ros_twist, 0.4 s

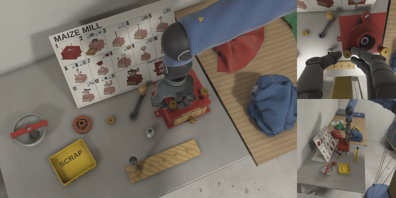R 601 -216 143, -1 0 -100, -26 -97 0, 25, tips 0 -25 176, 15 22 178, -15 23 178. Base. Camera 249 66 1213, 35 -19 -92, -50 -86 -1

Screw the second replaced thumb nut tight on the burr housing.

twist: {linear: {x: -0.003, y: -0.002, z: 0.000}, angular: {x: 0.02, y: -0.01, z: 1.84}}
gripper: {position: 0.026}
thumb: {thumb_x: 0.000, thumb_y: 0.000, thumb_z: 0.000}
index: {index_x: 0.000, index_y: 0.002, index_z: 0.001}
middle: {middle_x: 0.000, middle_y: 0.000, middle_z: 0.000}
cmd_vel: {linear: {x: 0.000, y: 0.000}, angular: {z: 0.000}}
